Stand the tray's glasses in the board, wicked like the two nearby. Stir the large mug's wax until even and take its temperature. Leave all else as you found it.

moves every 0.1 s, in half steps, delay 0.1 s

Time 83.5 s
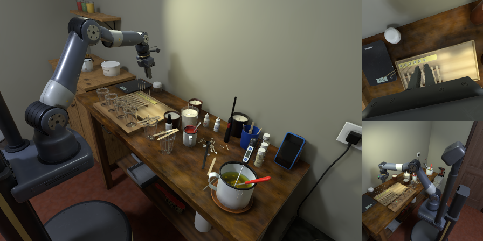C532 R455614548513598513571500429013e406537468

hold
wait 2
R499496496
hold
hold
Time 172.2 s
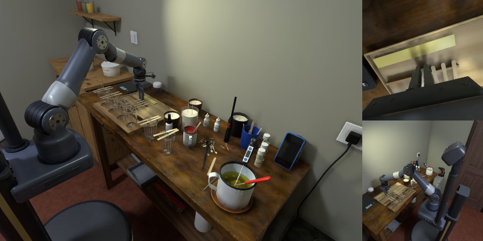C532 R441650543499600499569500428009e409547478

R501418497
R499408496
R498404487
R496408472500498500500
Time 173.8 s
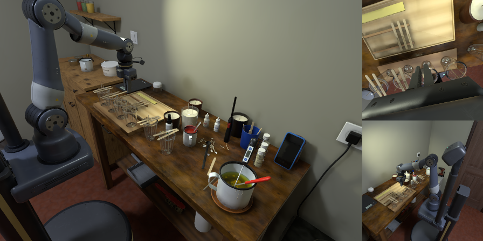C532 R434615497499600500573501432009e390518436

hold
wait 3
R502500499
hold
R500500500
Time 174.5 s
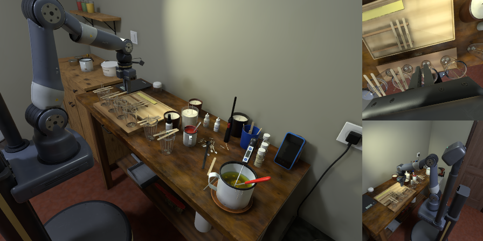C532 R434615497499600499573500432009e390518435

hold
hold
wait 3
R498500504
R496502508
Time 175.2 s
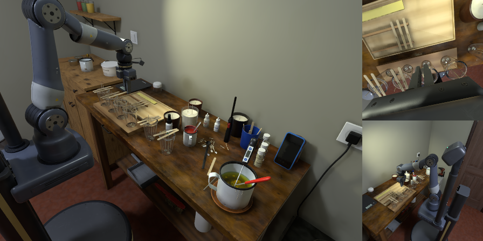C532 R434615497499600499573500432009e390518436

R496502508
R498502504
R498504501
R500506500
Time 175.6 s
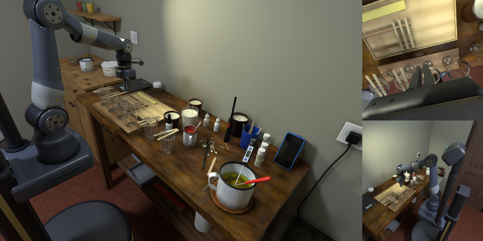C532 R433616499499600499573500432009e390518437

R502506499
R501506497
hold
hold
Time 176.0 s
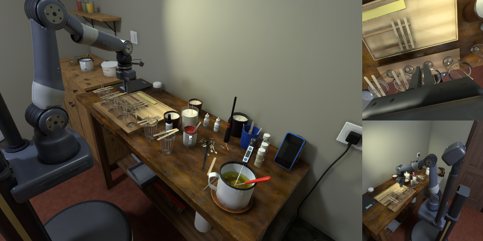C532 R433617499499600499573500432009e391518437

hold
R500520500
R500540500
R501538497
R501524497
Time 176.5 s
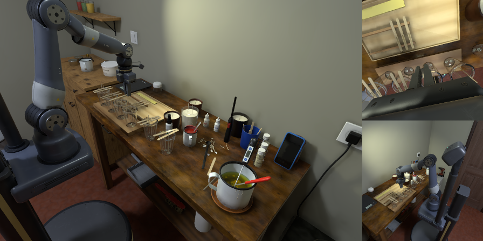C532 R433621499499600499573500432009e392519439

R499514498
R500508500502500499504
hold
hold
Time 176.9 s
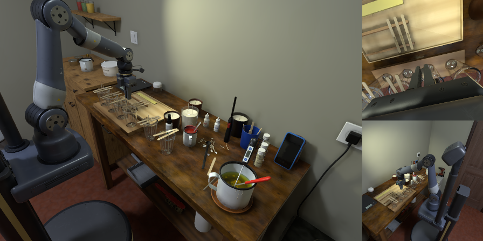C532 R433626499499600500573500432012e393520441

hold
hold
hold
R511496519500500500503
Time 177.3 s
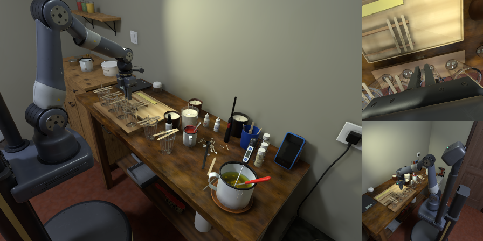C532 R433626499500600500573500432013e393520441

R520496544
R525514570498502501500
R525536584500504500500
R525546591500506500500
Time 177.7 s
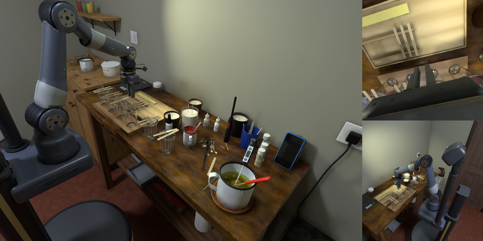C532 R436627508499600499573500431016e397523448

R526548593
R526548593502504499500
R525546584502504499500
R525540565
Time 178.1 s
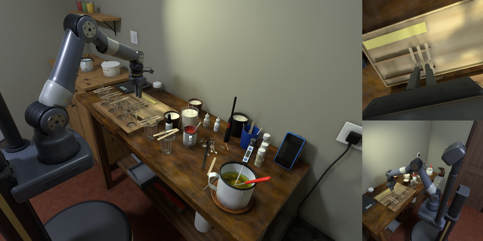C532 R441636526499600499571500429016e405535465

R522532543502502499500
R513516520
hold
R501498497
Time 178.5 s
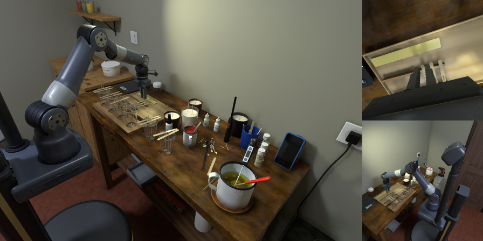C532 R446645539500600499569499428016e410544474

hold
hold
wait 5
R499496496
hold
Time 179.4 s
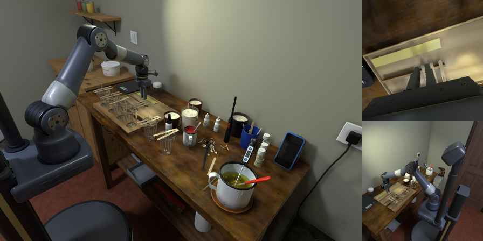C532 R446644539500600499569500428016e410544474

hold
hold
R499512498
R499526498
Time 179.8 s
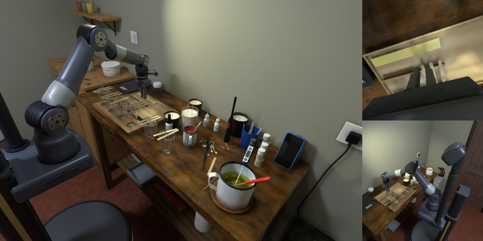C532 R446644539500600500569500428016e410544474

R499526498
R501514497
R499506496
R501504497
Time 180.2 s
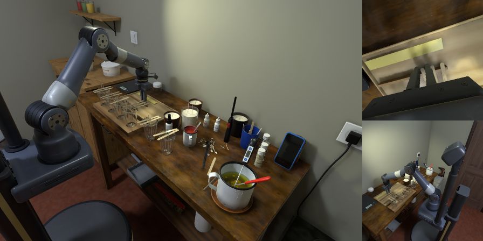C532 R446649539500600499569500428016e411546476

hold
hold
R499496498500500500491
hold
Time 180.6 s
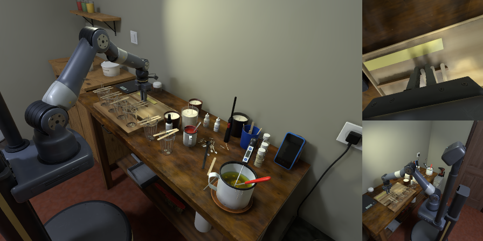C532 R446650539500600499569500428016e411546476

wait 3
R501498497500500500497
hold
hold
R498474497
R498446497
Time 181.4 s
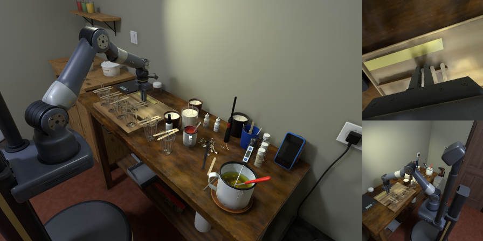C532 R446650539500600499569499428009e411546476

R501420497
R499408496
R497402485
R496406472
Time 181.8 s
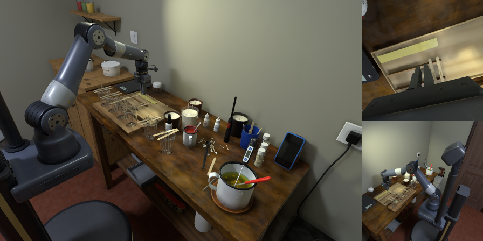C532 R446635539500600499569500428009e408541471

R492422448501502502500
R487440427
R486454411500504500500
R485468406
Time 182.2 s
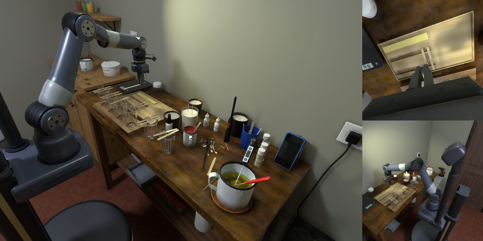C532 R444618529499600500569500427009e403530460

R488480402
R489488401500502500500
R490496403
R490502406
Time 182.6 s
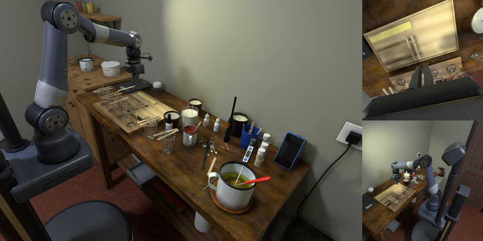C532 R442613508500600500567500426009e396521444

R485510428
R482514452
R489510476
R497504492
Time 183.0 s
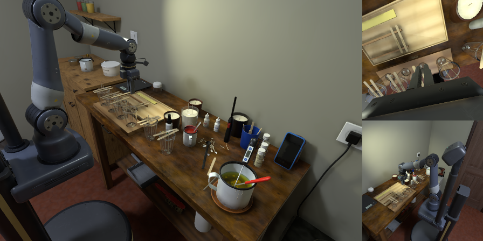C532 R439614493500600500567501426009e391518434

hold
hold
hold
hold
R500500500
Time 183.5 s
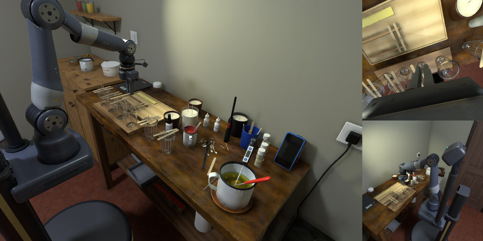C532 R438615492500600500567500426009e391518433

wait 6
R498500504
R496502508
R496502508
R498502504
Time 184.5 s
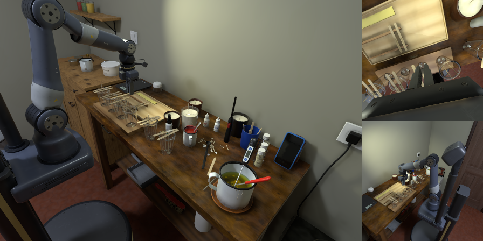C532 R438615493500600500567500426009e391518434

R498502501
R499504498
R501506497
R501506497
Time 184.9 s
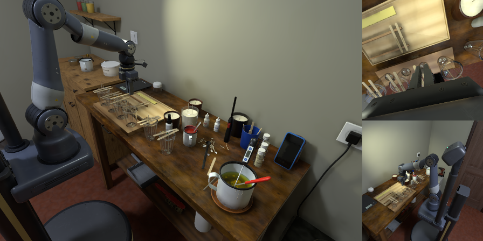C532 R438616494500600500567500426009e391518435

R500504500
hold
hold
hold
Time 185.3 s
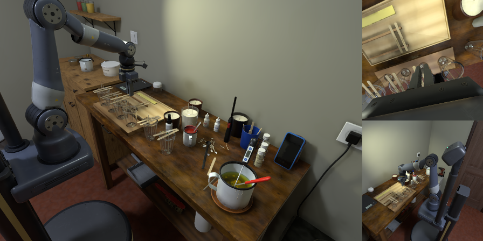C532 R438617494500600500567500426009e391518435

R501520497
R501538497
R501538497
R499526498
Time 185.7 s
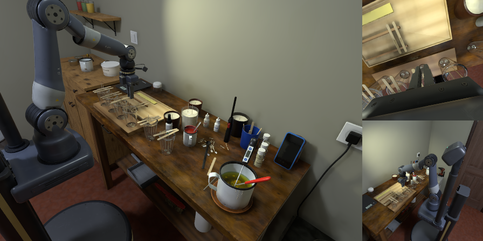C532 R438623494499600500567500426009e393519437

R499514498
R500508500500500500504
hold
R501502497
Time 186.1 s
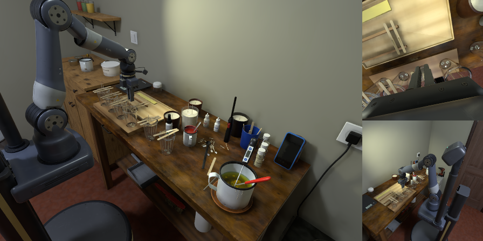C532 R438626494500600500567500426013e394519438

hold
hold
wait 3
R510496522500500500503
R519496547
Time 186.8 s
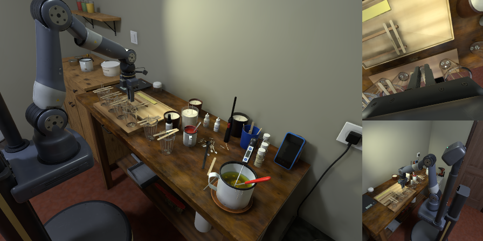C532 R438626494500600500567500426013e394519438

R525514573500498500500
R525536587
R525546594500498500500
R525548594
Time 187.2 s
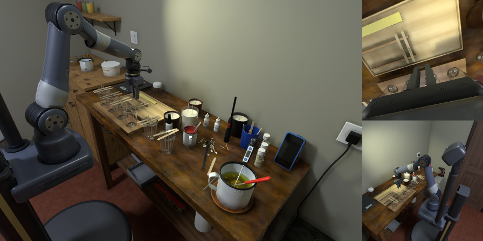C532 R442629508499600499568500426016e401525450

R524546590502498499500
R525546587502496499500
R524542568
R522534543
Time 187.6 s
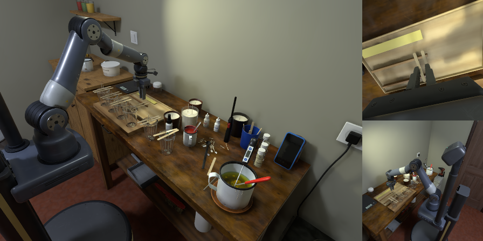C532 R447640528500600499569499428016e409537467

R514518522
hold
hold
hold
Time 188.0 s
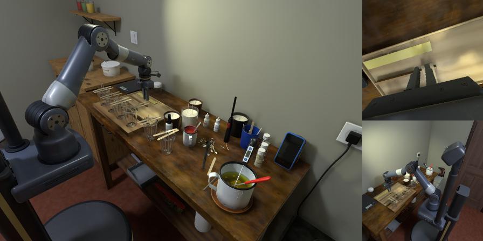C532 R450644534500600499569500428016e412543472

hold
hold
hold
hold
hold
